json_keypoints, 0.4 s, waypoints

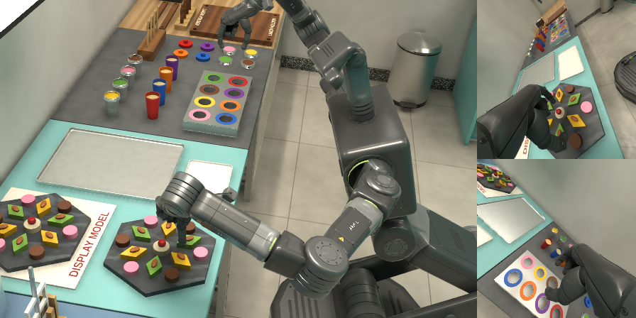R 440 -363 266, -1 0 -100, 100 -1 -1, 32, tips 15 14 124, 15 79 126, 6 44 74, -10 40 66, -21 39 59. L 554 305 129, 0 0 -100, -18 98 0, 43, tips 13 -7 120, 15 -87 120, 7 -44 74, -10 -40 66, -21 -39 59. Base. Camera 515 1382 1139, -6 -80 -60, -100 2 7
{"right": {"points": [440.4, -363.4, 386.0, 413.6, -362.9, 266.1, 465.7, -363.2, 265.8], "thumb": [14.6, 14.3, 124.3], "index": [15.0, 78.9, 125.7], "middle": [6.1, 43.8, 73.8], "ring": [-10.2, 39.9, 66.1], "little": [-21.1, 39.3, 59.3]}, "left": {"points": [553.8, 305.1, 248.6, 548.1, 335.9, 128.5, 559.7, 273.8, 128.7], "thumb": [13.4, -7.0, 119.6], "index": [14.8, -86.6, 120.3], "middle": [6.6, -43.7, 74.0], "ring": [-9.6, -40.4, 65.7], "little": [-21.0, -39.3, 59.2]}, "base": [0.0, 0.0, 0.000]}

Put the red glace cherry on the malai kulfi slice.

{"right": {"points": [440.1, -362.8, 386.5, 413.4, -362.2, 266.6, 465.4, -362.6, 266.3], "thumb": [14.8, 14.0, 124.3], "index": [15.0, 78.8, 125.7], "middle": [5.8, 43.9, 73.5], "ring": [-10.3, 39.9, 66.1], "little": [-21.6, 39.1, 59.6]}, "left": {"points": [498.7, 357.2, 274.4, 492.5, 388.2, 154.4, 504.1, 326.0, 154.4], "thumb": [14.6, -7.0, 120.0], "index": [14.8, -86.5, 120.4], "middle": [6.6, -43.7, 74.3], "ring": [-9.6, -40.4, 65.8], "little": [-21.5, -39.3, 58.7]}, "base": [0.1, 0.1, 0.000]}
